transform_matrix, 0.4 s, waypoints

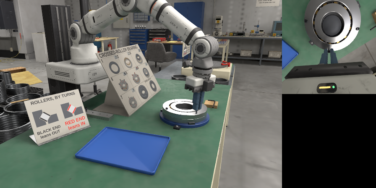R 747 -72 81, -7 3 -100, 37 93 0, 9. Base. Camera 1012 -834 389, -54 78 -31, 83 56 -1
matrix: -0.926 0.370 -0.067 0.747 0.369 0.929 0.028 -0.072 0.072 0.001 -0.997 0.081; gripper: 0.009
base: 0.000 0.000 0.000

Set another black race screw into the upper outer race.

matrix: -0.926 0.370 -0.067 0.747 0.369 0.929 0.028 -0.072 0.072 0.001 -0.997 0.077; gripper: 0.000
